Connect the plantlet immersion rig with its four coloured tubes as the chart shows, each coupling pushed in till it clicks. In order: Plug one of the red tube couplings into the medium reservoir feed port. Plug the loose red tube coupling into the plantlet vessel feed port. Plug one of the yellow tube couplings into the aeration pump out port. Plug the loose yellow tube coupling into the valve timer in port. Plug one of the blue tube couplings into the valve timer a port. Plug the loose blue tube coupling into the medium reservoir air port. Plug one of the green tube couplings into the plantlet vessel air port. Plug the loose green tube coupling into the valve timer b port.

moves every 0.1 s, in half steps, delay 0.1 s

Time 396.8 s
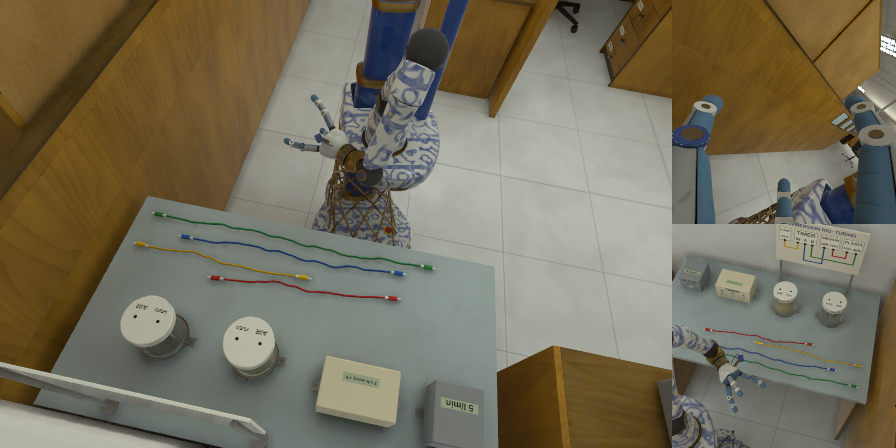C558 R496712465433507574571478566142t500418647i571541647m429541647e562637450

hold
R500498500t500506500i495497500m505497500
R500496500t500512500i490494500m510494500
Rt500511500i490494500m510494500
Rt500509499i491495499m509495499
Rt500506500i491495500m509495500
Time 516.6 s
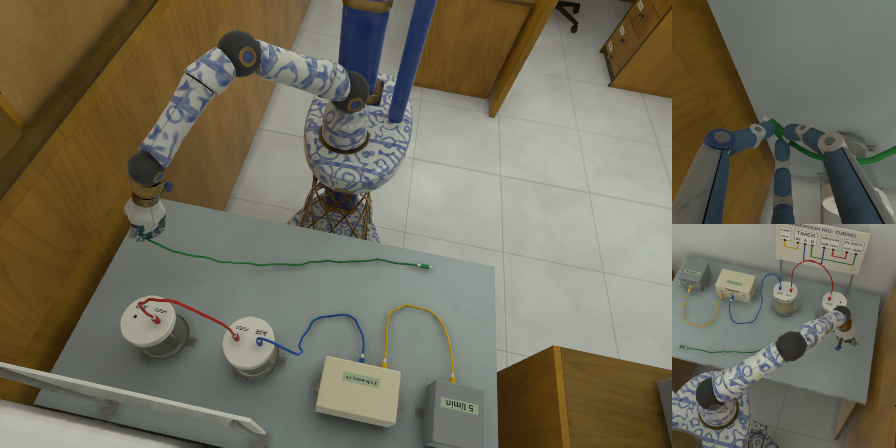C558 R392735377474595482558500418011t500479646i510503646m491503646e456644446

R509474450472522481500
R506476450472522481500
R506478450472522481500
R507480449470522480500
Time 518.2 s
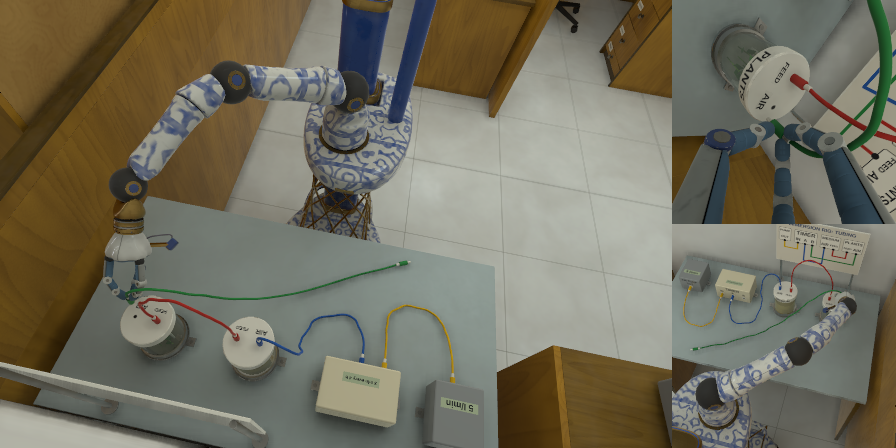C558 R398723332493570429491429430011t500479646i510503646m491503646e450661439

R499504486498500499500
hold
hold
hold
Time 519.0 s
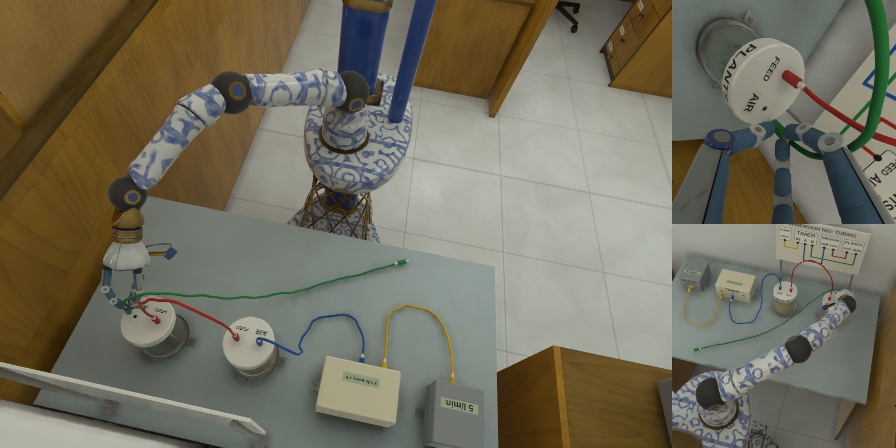C558 R398724329493570429491428431011t500479646i510503646m491503646e450663437

hold
hold
hold
R501498498504506498500
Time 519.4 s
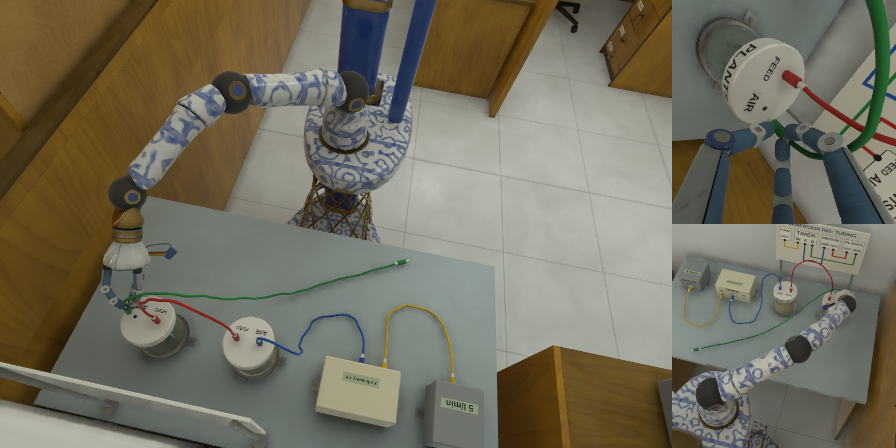C558 R398724329493570429491428431011t500479646i510503646m491503646e450663437

R502498497506512494500
R504496493508520491500
R504496493509524489500
R504496493511522490500
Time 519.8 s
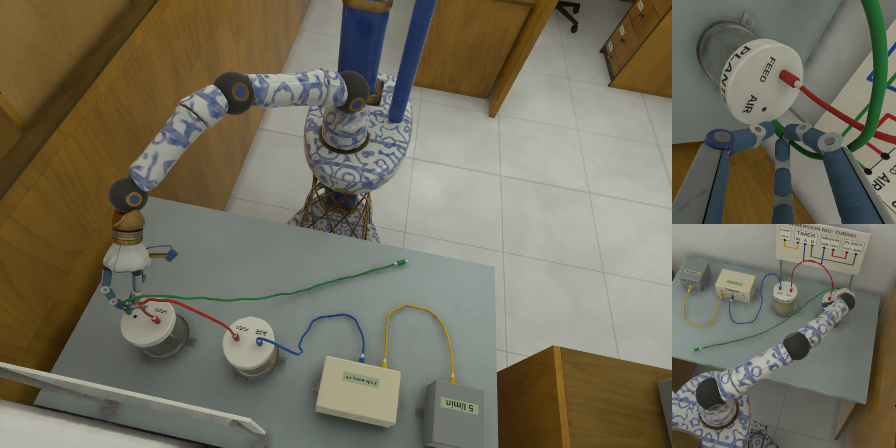C558 R398724328490573433480432429011t500479646i510503646m491503646e454660433

R503496495507516492500
R502498497505510496500
hold
hold
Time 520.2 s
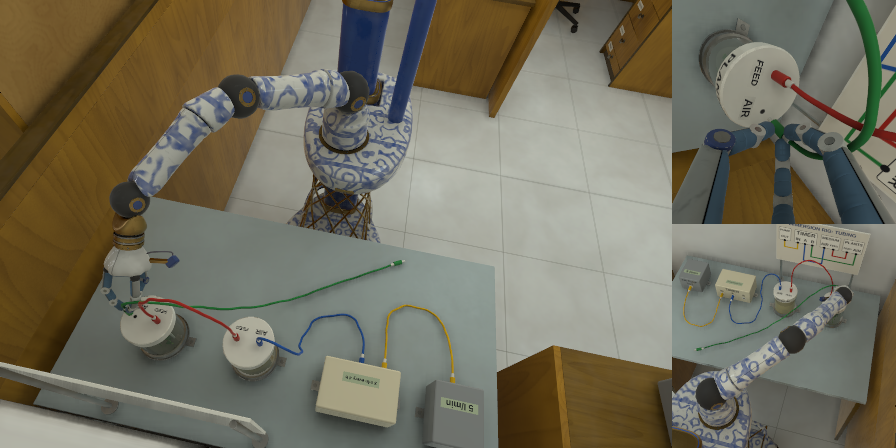C558 R399723328487577438470437428011t500479646i510503646m491503646e456659430

hold
hold
hold
R501504503
R502508504
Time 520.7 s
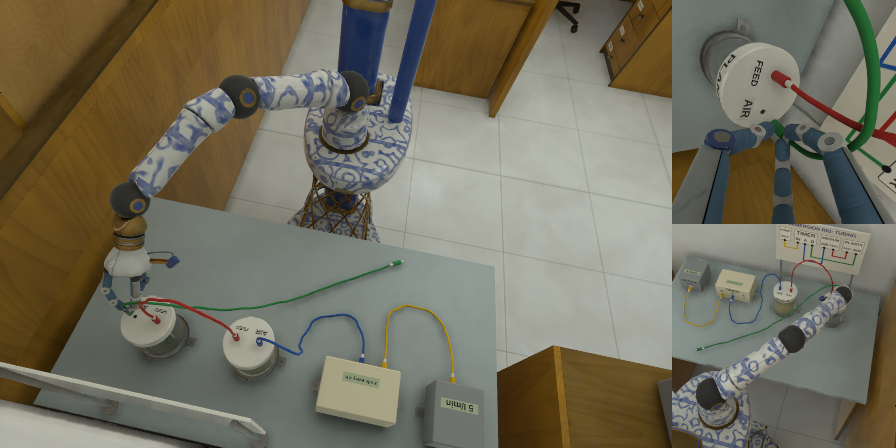C558 R399723327486577438470437428011t500479646i510503646m491503646e456659430

R502510504
R503512502
R502512501498500499500
R500512500
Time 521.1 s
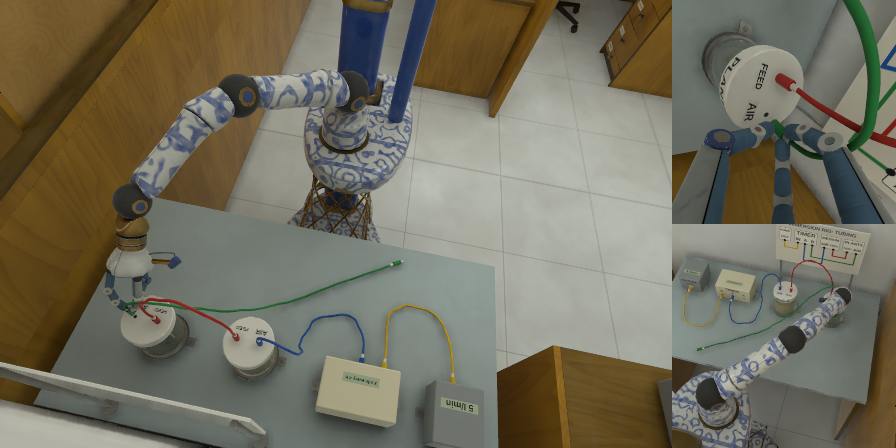C558 R399726328486577438470437428011t500479646i510503646m491503646e456659430

R498510499
R498510496
R498512499
R501514503
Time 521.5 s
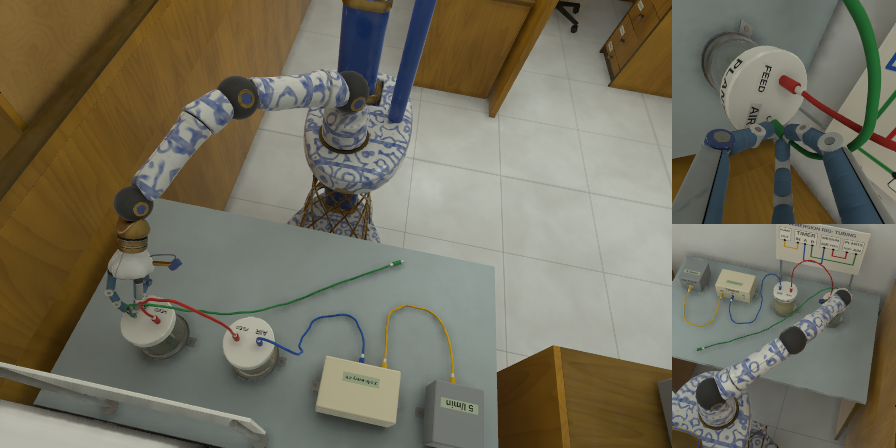C558 R399728328487577437470437429011t500479646i510503646m491504646e455661430

R501516505
R502520504
hold
hold
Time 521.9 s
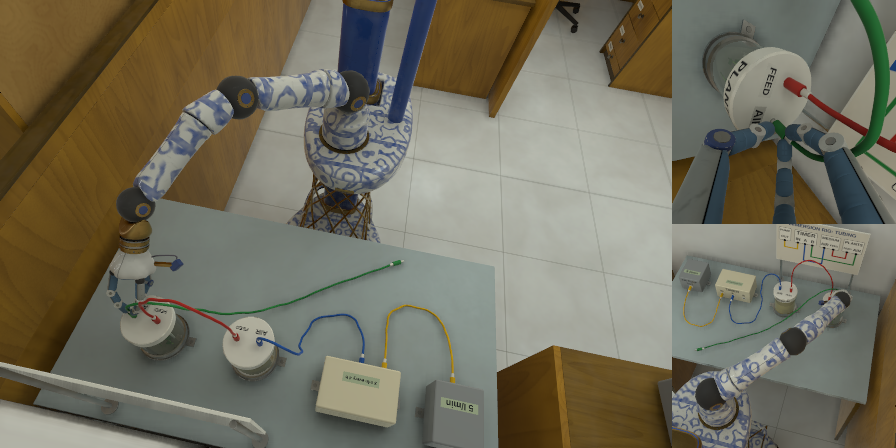C558 R399730329486576437470436429012t500479646i510505647m491507646e455661431

hold
R498512499
R497514498503500499500
R498512496511498497500
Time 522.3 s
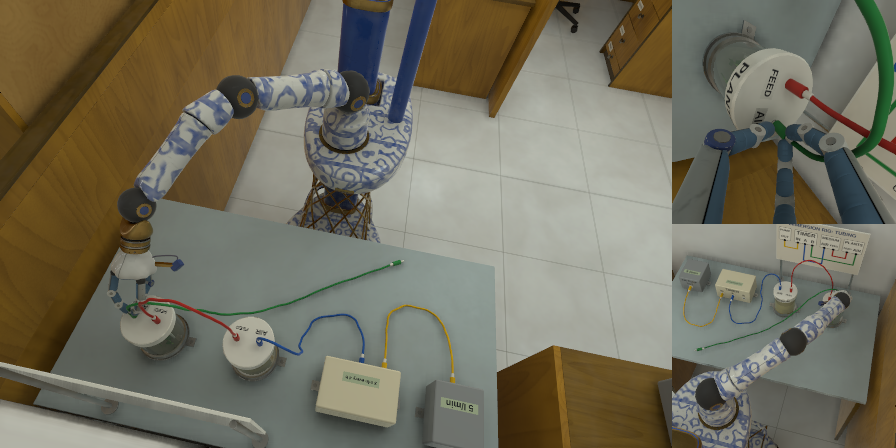C558 R399730329486576437470436429013t500479646i510505647m491507646e455661431

R499510495520498493500m509495495
R500510493524498491500
R500510496523498493500
R502516501516498496500
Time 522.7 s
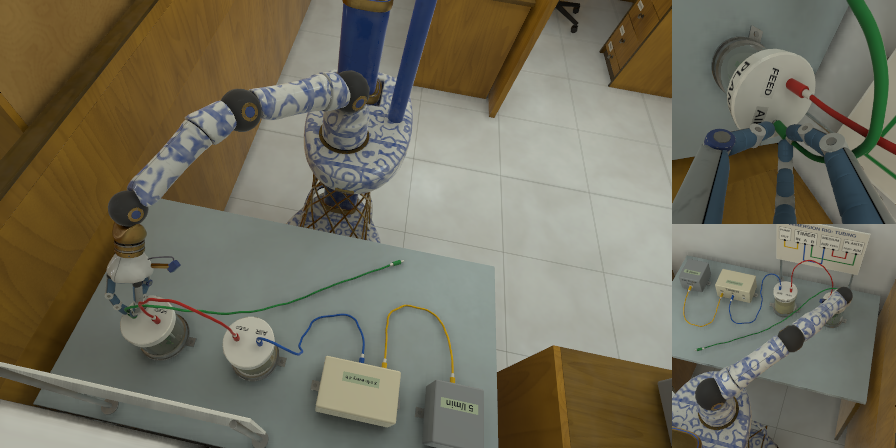C558 R399730328491584446469446422013t500479646i510506647m491507646e458671421

R502524504
R501530505
R501534503
R501540503504500498500
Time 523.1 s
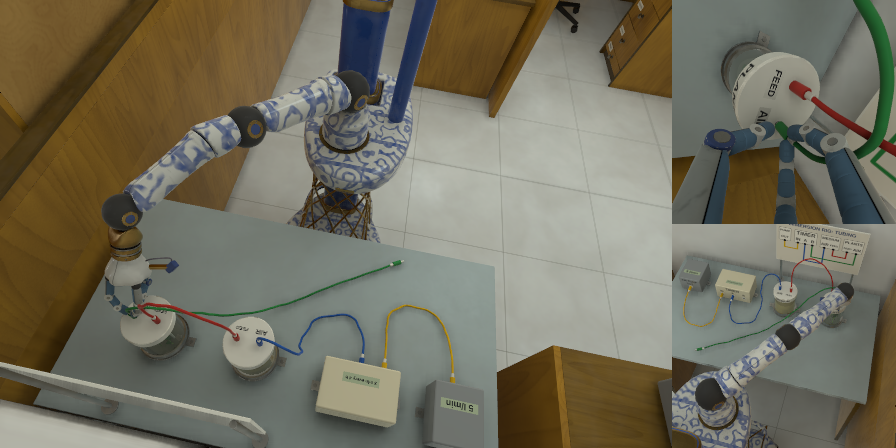C558 R399731329491586449469449420014t500479646i511507647m492509646e459673420

R499540502
R502536501
hold
hold
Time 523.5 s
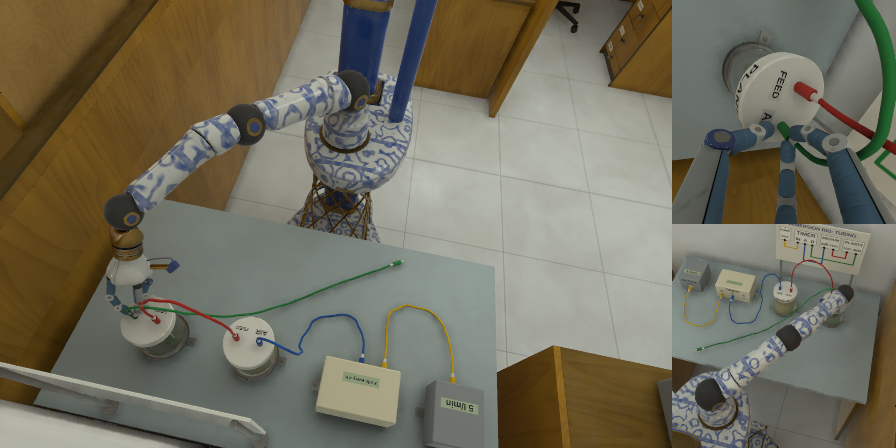C558 R399732329491585449469449420016t500479646i511509647m492510646e458672420

hold
R500524496
R500512493
R500502493
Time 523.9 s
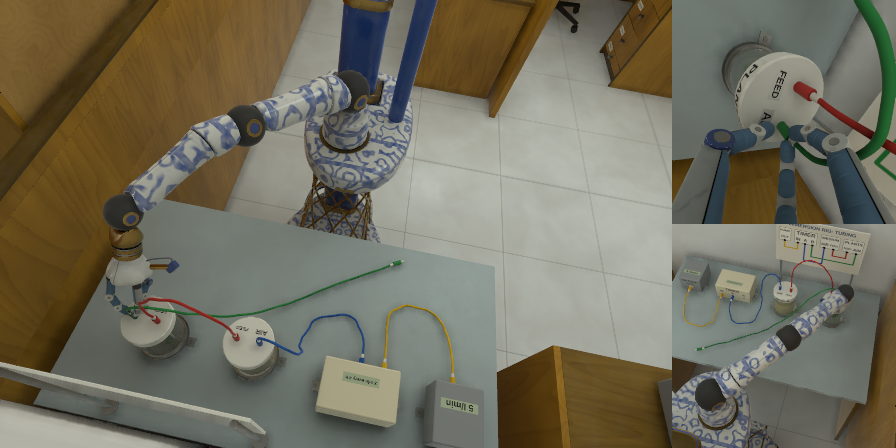C558 R398732329492586449469449420014t500479646i511507647m492509645e459673420

R500496493
R500494496
R501494498i489500495m509498496
Ri489501496m510500496
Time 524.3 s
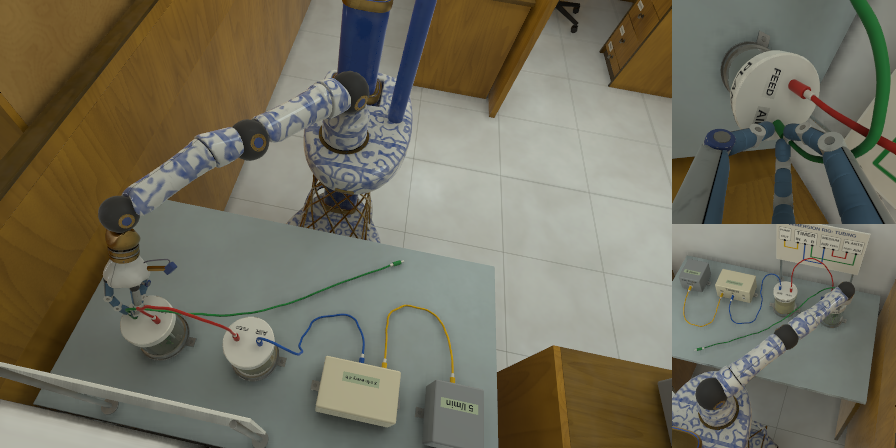C558 R398731328492587451468451419011t500479646i510502646m491504646e461679416

hold
hold
R500496500
Ri509509500m490508501
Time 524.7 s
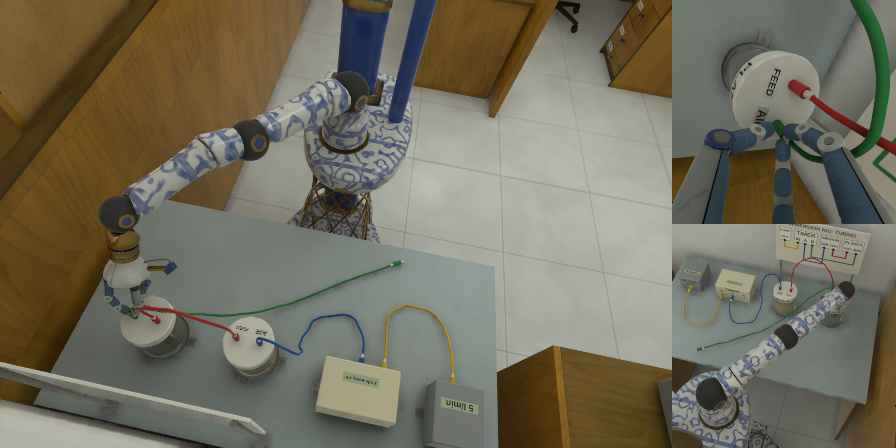C558 R398731328492587451468451419011t500479646i510502647m491504646e461679416

Ri511511500m488509501
R501492505i512512500m487510501
R504490516i510508500m495503501
R514486531501502498500i506505500m501499500
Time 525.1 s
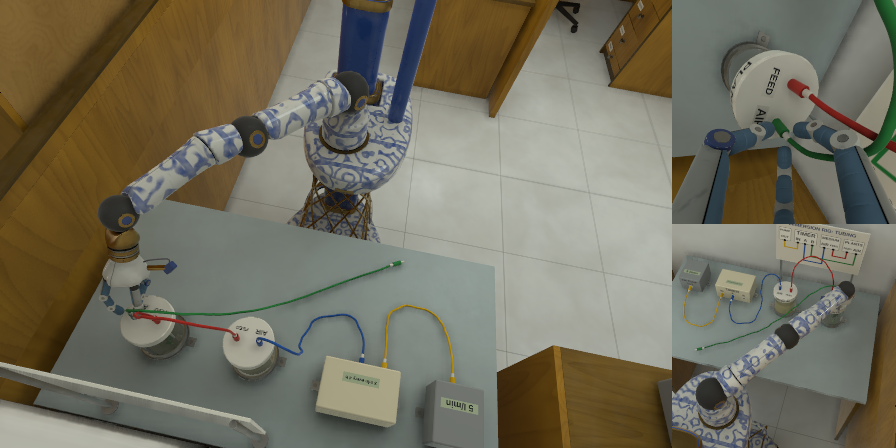C558 R398730328492587451468451419028t500479646i519512646m480512647e461677417

R527484544504502498500e483404564
R548488549508504495500i499499500e495406560
R568494550511506490500i496496500e512412547
R585506546515510486500i495495500
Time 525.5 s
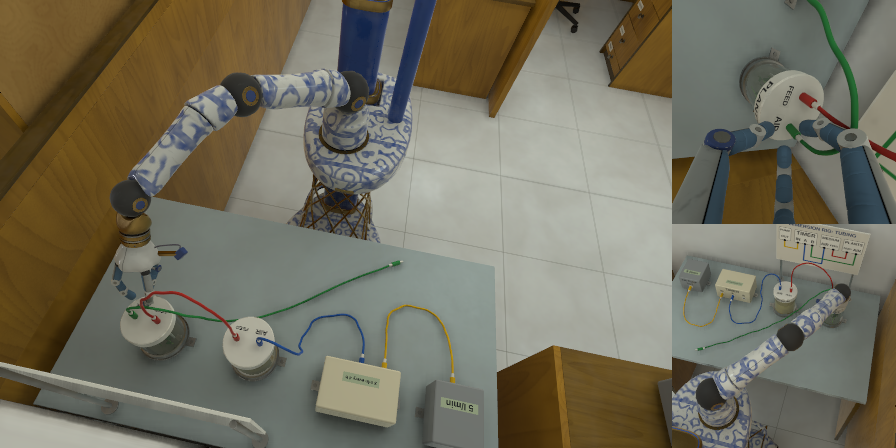C558 R408727338493589454464455418029t500479646i522514646m482511647e459652431

R599518538518512481500
R605526530521514480500
R607528527521514480500
R607528527521514480500
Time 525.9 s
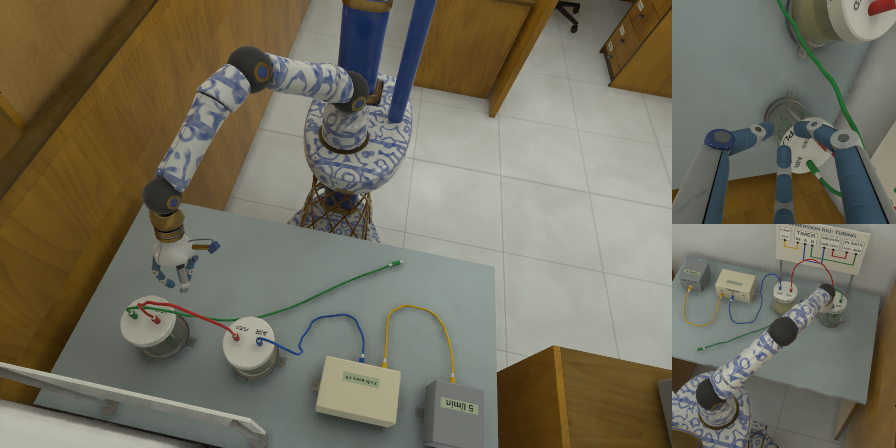C558 R426731345499594465453469417026t500479646i518510646m482511646e464643433

R607528527521514480500
R606528526521514480500
R608526525523514481500
R607526527523514481500
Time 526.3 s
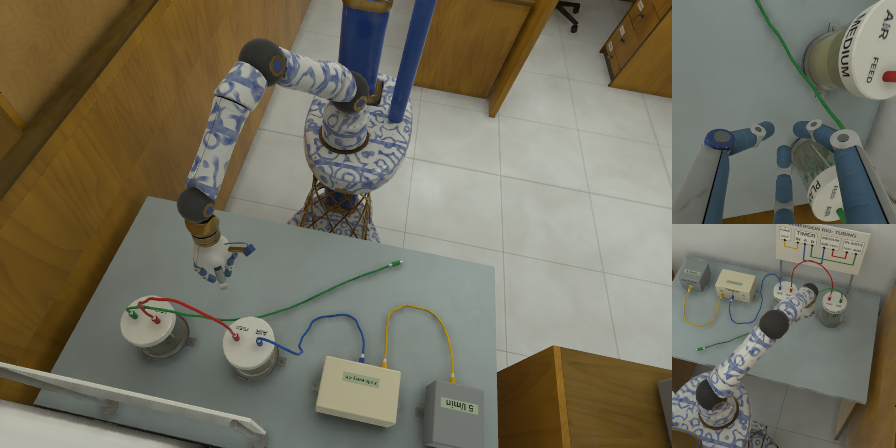C558 R452737352510598481440491420025t500479646i518510646m482511646e473635429

R607526527521514480500e518494485
R603526526521514480500
R605526527521514480500
R606528526519514479500
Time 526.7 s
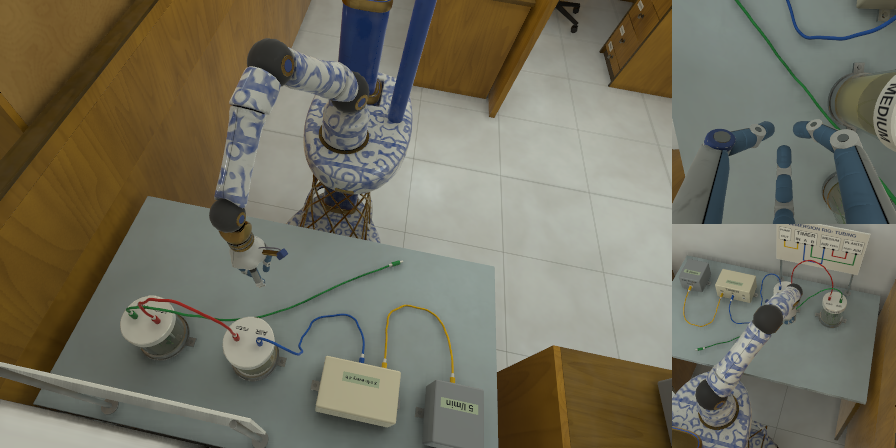C558 R474742359522597494433511427025t500479646i518510646m482511646e478634426

R605528527518514481500
R602526528520512482500
R605526527520512482500
R604528525520514482500
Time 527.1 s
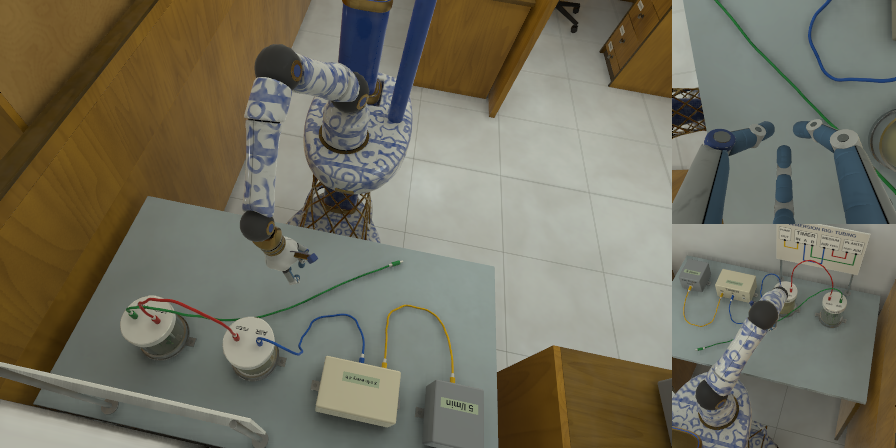C558 R497748365534594506429530437025t500479646i518510646m482511646e481635422

R605528527521514480500
R605528527521514480500
R603526526518514481500
R604528529518514481500e501528475
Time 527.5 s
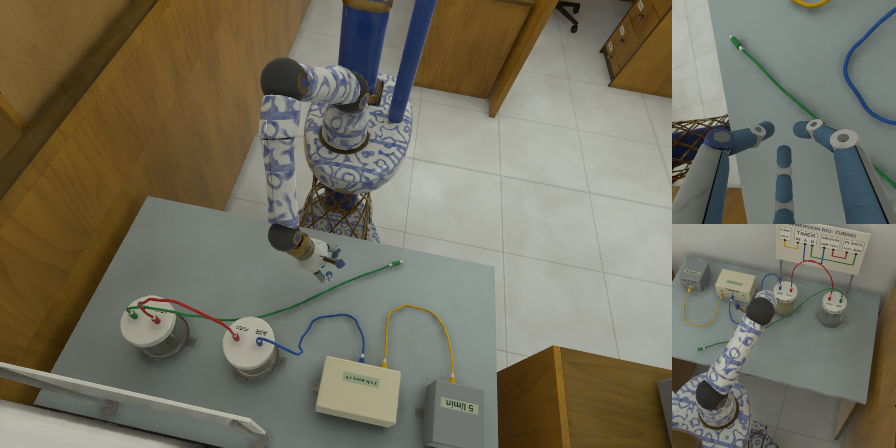C558 R516753370546588514428546449025t500479646i518510646m482511646e484637418

R604528529520514482500e499534474
R604528529520514482500
R605528527518514481500
R594530526517514482500
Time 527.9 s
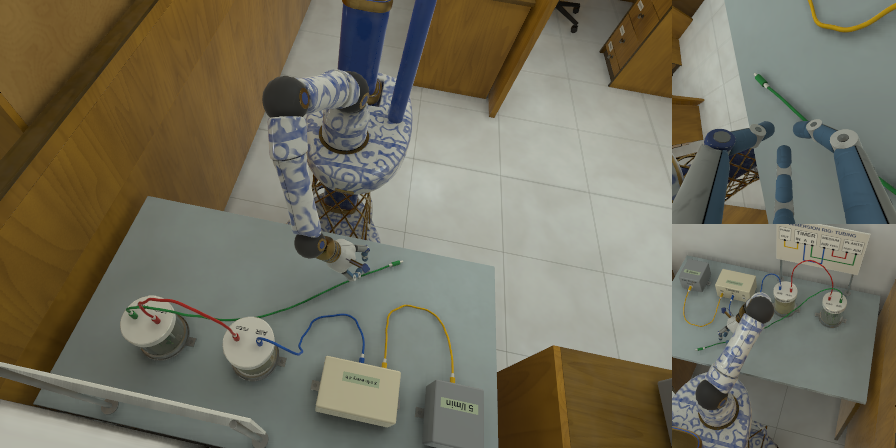C558 R539758377558578521430562464025t500479646i518510646m482511646e485644412

R578530521515512486500
R556528515511508490500
R536522510506506494500
R516514505502504497500
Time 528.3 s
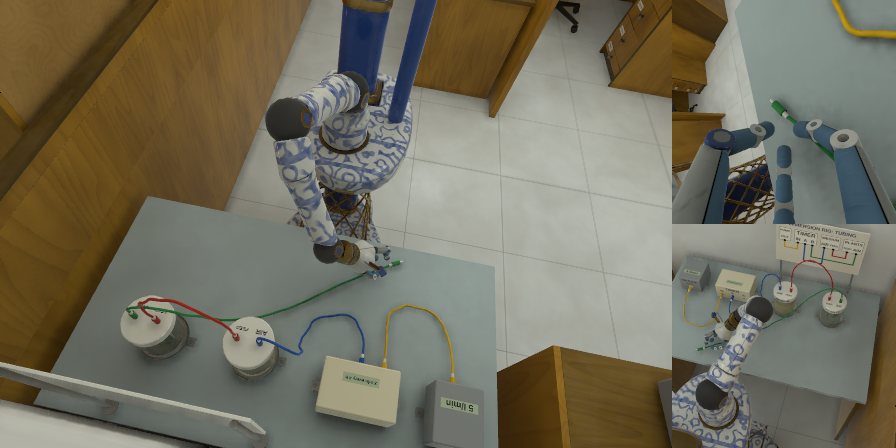C558 R554764381567570524434571476025t500479646i518510646m482511646e486654405

R505506503
hold
hold
R515504502501500498500
R531508507
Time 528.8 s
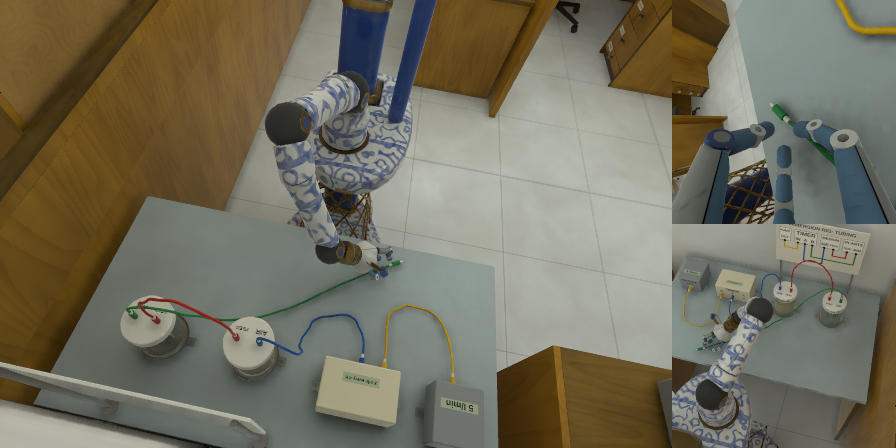C558 R555765382568570524434572477025t500479646i518510646m482511646e486655405

R540510507500502496500
R537508508
R522510506
R510514503
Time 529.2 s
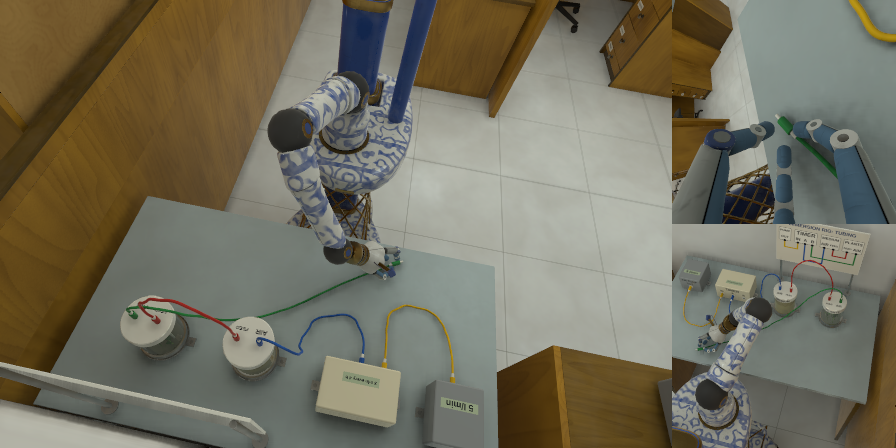C558 R562767383569568524436573478025t500479646i518510646m482511646e487657403

R500518500500502500500
R498516499
R500514500
R500512500
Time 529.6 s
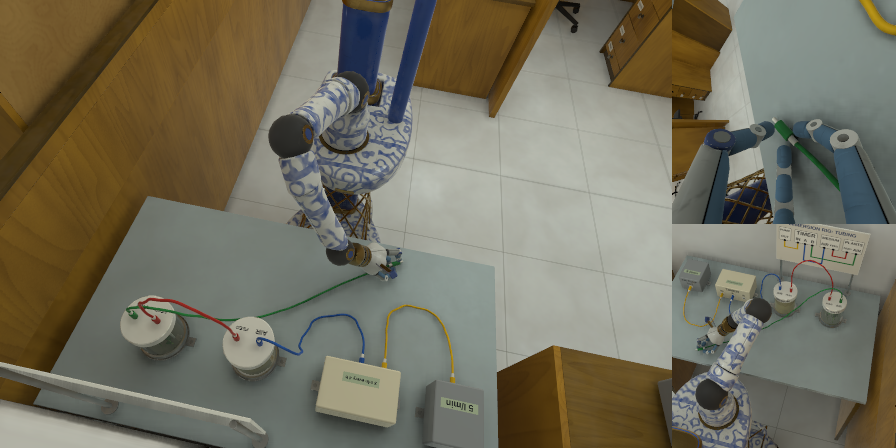C558 R563770383570568523436573478025t500479646i518510646m482510646e487661401

Ri500501501
R502506501m499504501
Ri500504502m499505502
Ri500505502m499506502
Ri489497501m512497500
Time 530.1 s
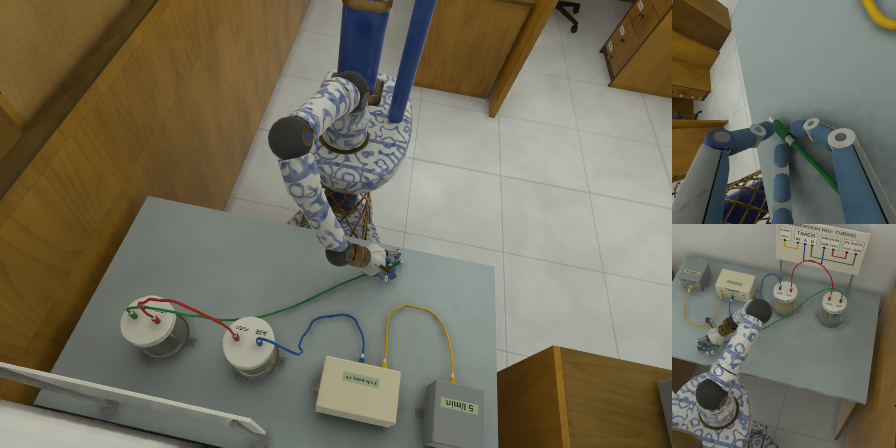C558 R563771383570568523435573478022t500479646i517506646m483506645e487661401

Ri479493493m520494494
Ri476495491
Ri481498492m513498496
Ri483500492m512500496
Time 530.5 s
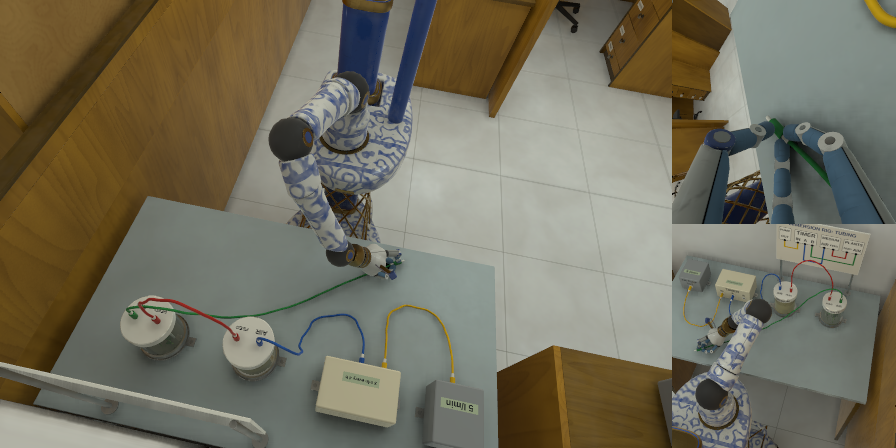C558 R563772383570568523436573478011t500479646i509502646m490503645e487662401

hold
Rm513500495
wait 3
R500494500
R500486500
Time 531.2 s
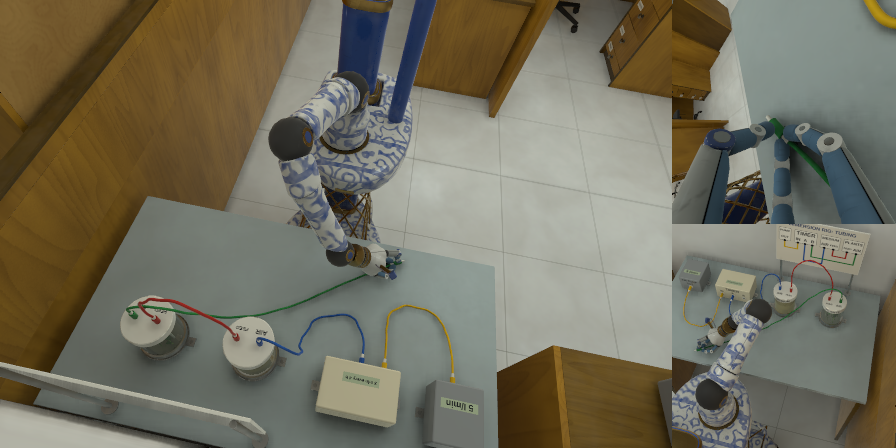C558 R563772383570568523436573478011t500479646i509503646m490503646e487661401

R497470493
R494458490
R493458489
R494468490
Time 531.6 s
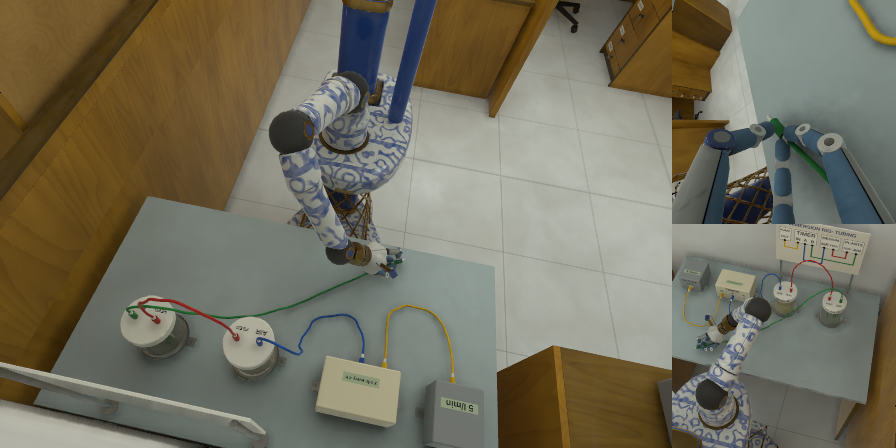C558 R563765382569568523435573478011t500479646i508504646m490504647e488655403

R497482493
R499492497
hold
hold
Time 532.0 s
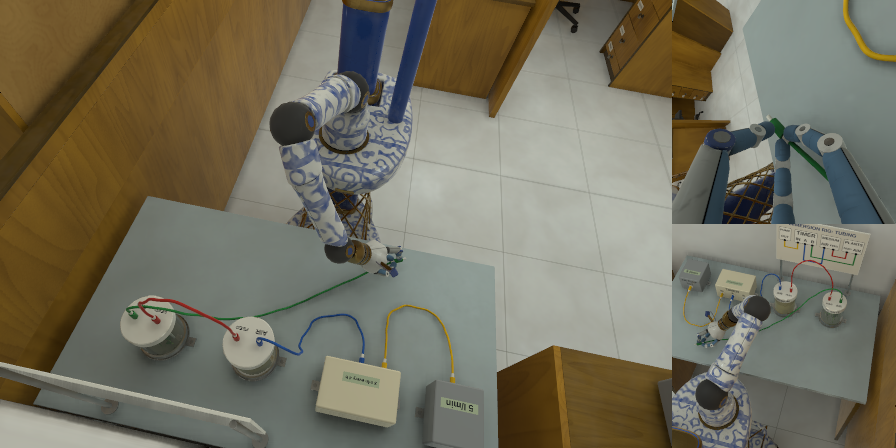C558 R562762381569568523435573478011t500479646i508504646m490504647e488653404

hold
R495500497500504500500
R492500493500510500500
R488500486500518500500
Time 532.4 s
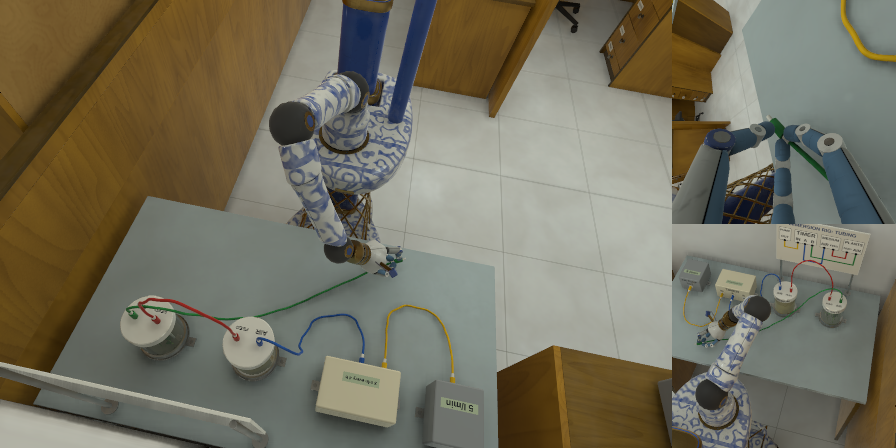C558 R561762380570568521435573480011t500479646i508504646m490504647e487653405

R483500481502526501500
R478498475502532501500
R475498471500538500500
R476500470500540500500
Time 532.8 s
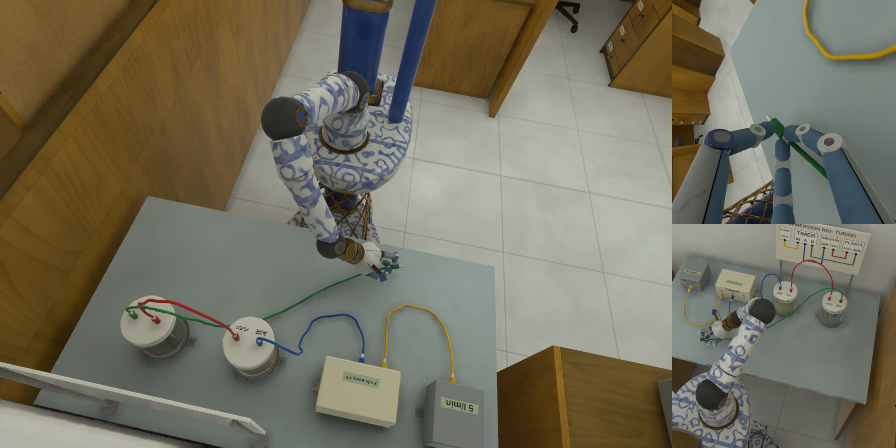C558 R558762375573568508432573493011t500479646i508504646m490504647e484653407

R474500469502540501500
R474500469501540503500
R475500471499540502500
R476498470500540500500
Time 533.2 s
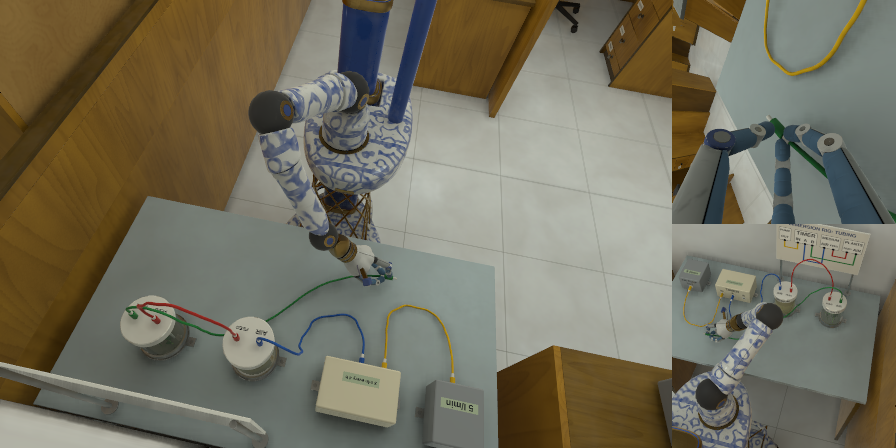C558 R553762368571569488432572514011t500479646i508504646m490504647e476653411

R476498470502540501500
R476500470502540501500
R475500471499540502500
R476500470499540502500
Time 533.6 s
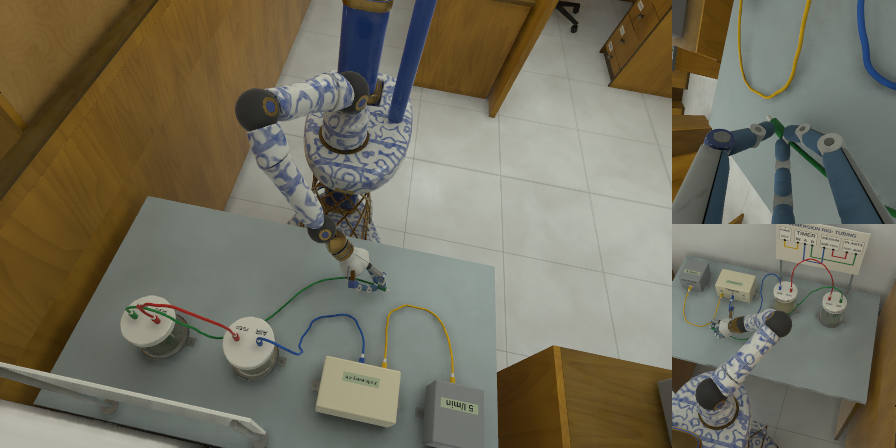C558 R547762360563570467440571536011t500479646i508504646m490504647e466659418

R477500468502540501500
R477500468502540501500e461550523
R476500470499540502500e468556518
R479498469499540502500e473558514
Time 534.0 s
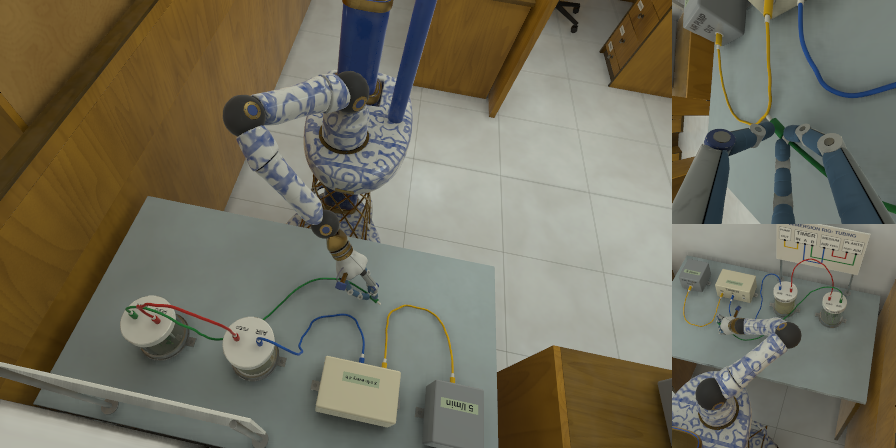C558 R542762353550571451452570552011t500479646i508504646m490504647e458669423

R479498469500540500500e480558509
R479500469502540501500e485556505
R477500468501540503500e495552497
R480500467501540503500e502542489
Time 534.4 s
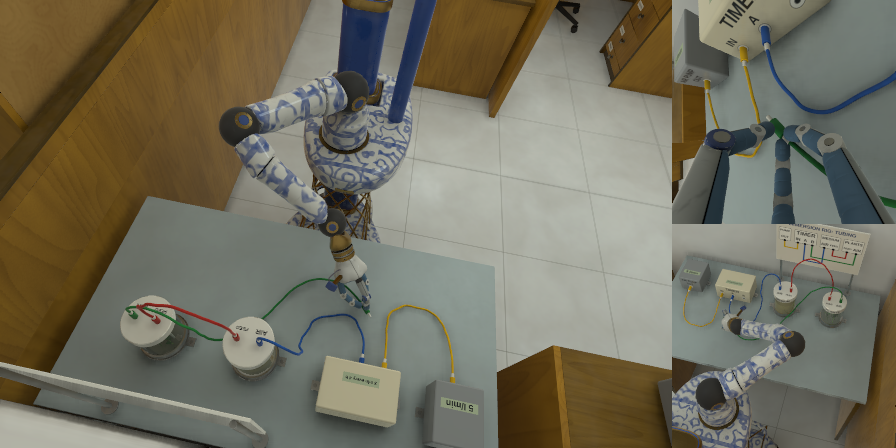C558 R536762346534572440468569565011t500479646i508504646m490504647e455680424

R480498467499540502500
R479498469499540502500
R478498466499540502500
R480500467501540503500
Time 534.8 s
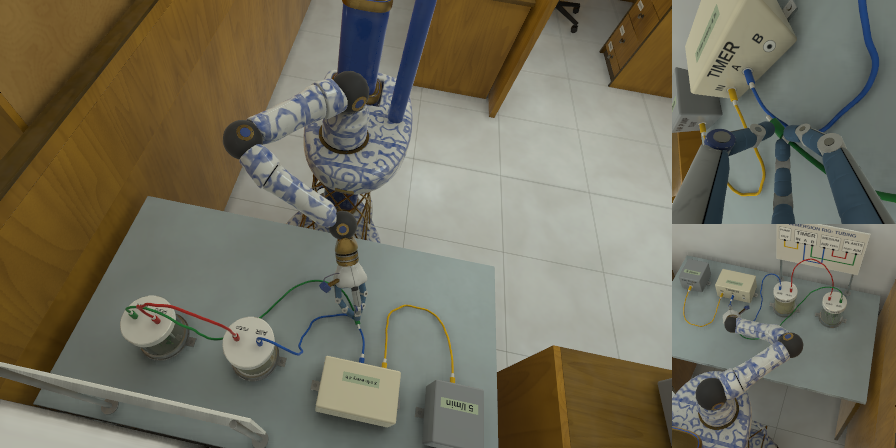C558 R531761339515573433487569572011t500479646i508504646m490504647e457686420

R478500466501540503500
R479502464501536503500
R481506461501534503500
R485512463499526502500
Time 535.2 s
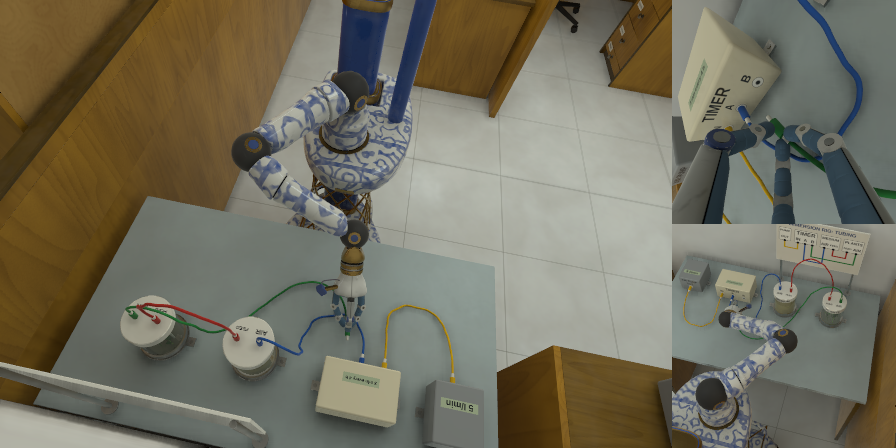C558 R526762331496574432506568573011t500479646i508504646m490504647e463689413

R486516464499518502500
R490516471500510500500
R493512480500506500500
R496506491
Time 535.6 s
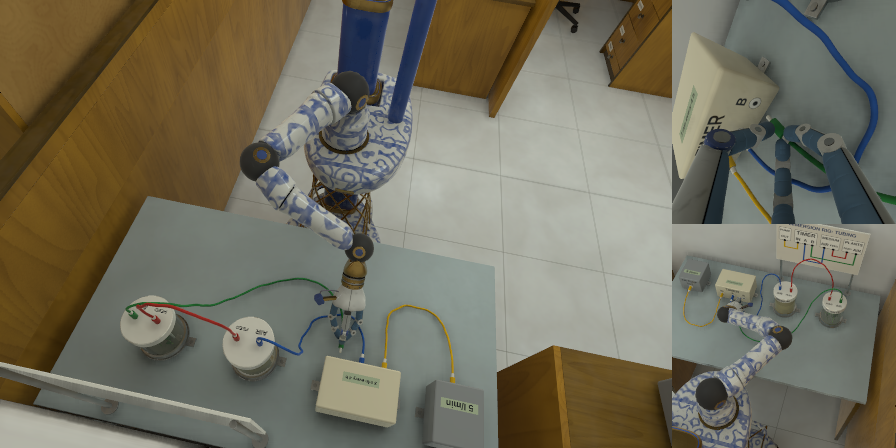C558 R524766325489574433513568573011t500479646i508504646m490504647e467692409

R499502497
hold
hold
hold
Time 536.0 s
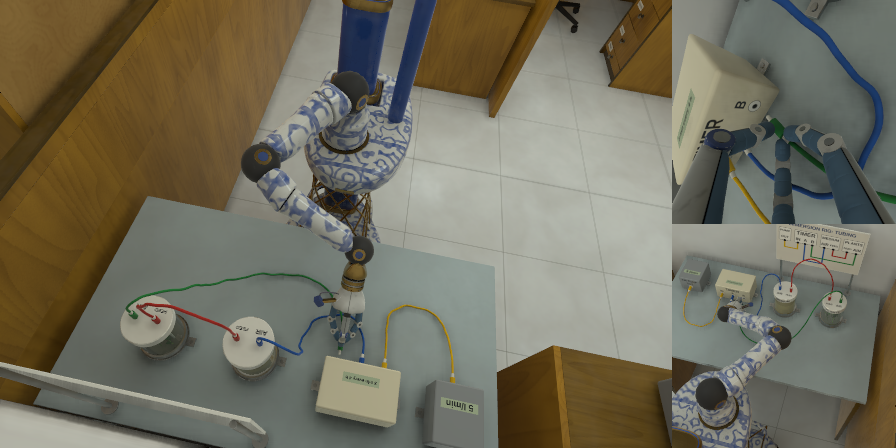C558 R524766324489574433513568572011t500479646i508504646m490504647e468693409

R500498496
R500494493
R498492487
R498490485500502500500
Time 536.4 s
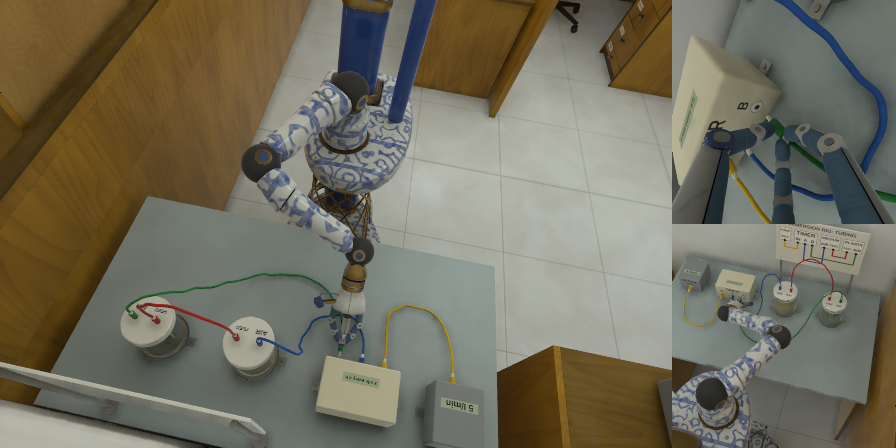C558 R524765323489573433513568572011t500479646i508504646m490504647e468692409

R498492485
R497494489
R499496490
R499498490
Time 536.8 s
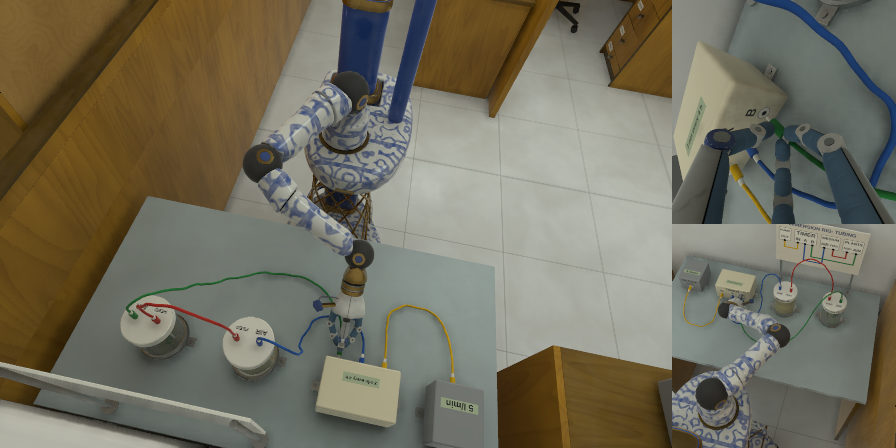C558 R523764320488574433513568572011t500479646i508504646m490504647e469691408

R500500488
R500502488
R499500490
R497498489
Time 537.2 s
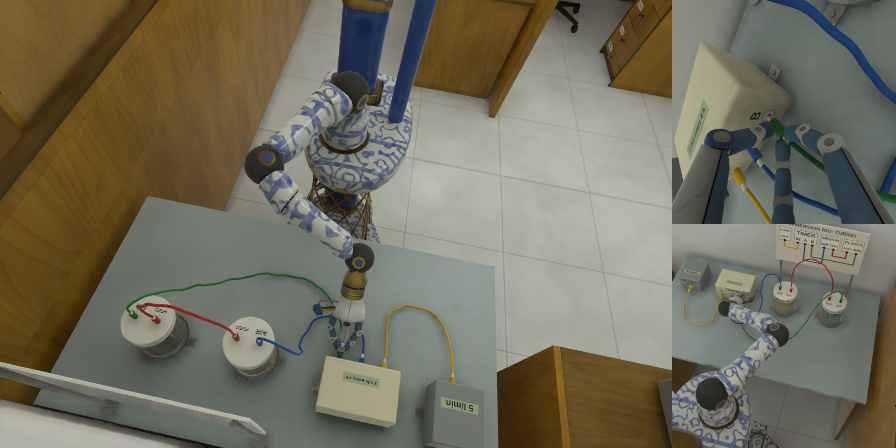C558 R523764318488574433513568572011t500479646i508504646m490505647e470691407

R497494486e504508498
R497494486e504508498
R495496488e505498496
Re500500500
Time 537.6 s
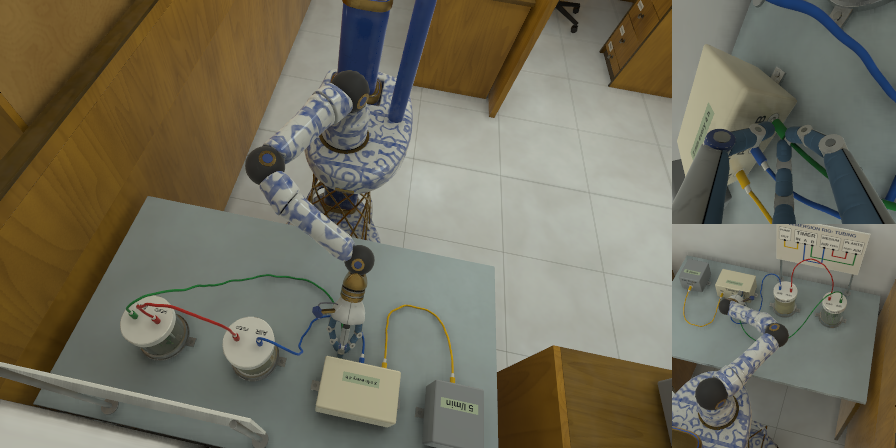C558 R523763316489574434513567573013t500479646i508507646m489507647e471692407

hold
hold
hold
R497502493
R495504492497502501500
